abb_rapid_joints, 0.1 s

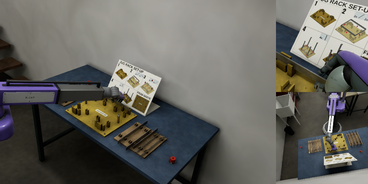R joints -3 77 265 47 -51 -39, 848 187 50, -9 40 -91, 88 45 11, 13, tips 15 34 121, 21 62 123, 4 61 123, -13 61 119, -28 72 107. Torso joints 698. Base. Camera 113 -1299 1105, 46 73 -50, 87 -49 9
MoveAbsJ [-3.4,76.8,264.6,47.1,-50.7,-39.5], vmax, fine, tool0;
g_MoveTo 12.5;
Set_thumb [15.2,34.1,121.4];
Set_index [21.1,62.1,122.7];
Set_middle [3.8,61.2,122.9];
Set_ring [-12.6,61.3,119.3];
Set_little [-27.6,72.0,107.4];
Set_torso [697.6];
Set_base [0.0,0.0,0.0];

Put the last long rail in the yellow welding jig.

MoveAbsJ [-3.4,78.8,257.6,45.7,-51.8,-37.1], vmax, fine, tool0;
g_MoveTo 19.4;
Set_thumb [15.1,30.5,121.4];
Set_index [21.1,65.1,122.7];
Set_middle [3.8,65.1,122.9];
Set_ring [-12.6,65.6,119.1];
Set_little [-27.6,74.3,107.4];
